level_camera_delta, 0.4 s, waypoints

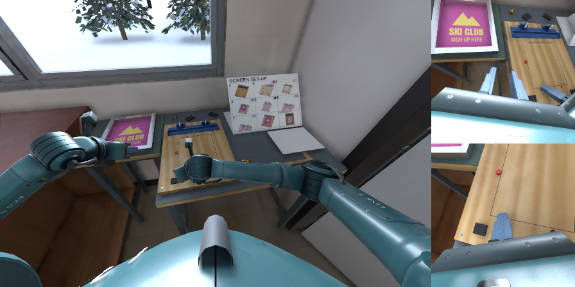R -115 468 349, -36 76 53, 83 0 56, 0. L -298 354 351, 7 69 72, 100 -1 -9, 31. Base. Head 0 43. Camera 507, 0 68 73, 100 0 0

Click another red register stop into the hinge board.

R501512500499500499501 L500501500 B500500500
